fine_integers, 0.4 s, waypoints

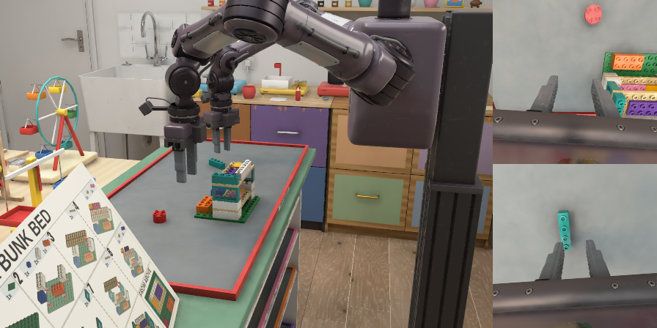R 533 -241 69, -1 0 -100, -55 -84 1, 29. L 475 221 149, 0 0 -100, -7 -100 0, 45. Base. Camera 84 1235 530, 23 -92 -32, -97 -24 0
53290,-24110,6945,30070,-8951,-138,2944,47546,22076,14868,31365,-1132,-58,4543,0,0,0

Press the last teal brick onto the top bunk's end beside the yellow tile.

55004,-22970,5890,30104,-8945,8,2944,57024,32846,9126,31277,-2602,-10,4543,-6,-2,-4
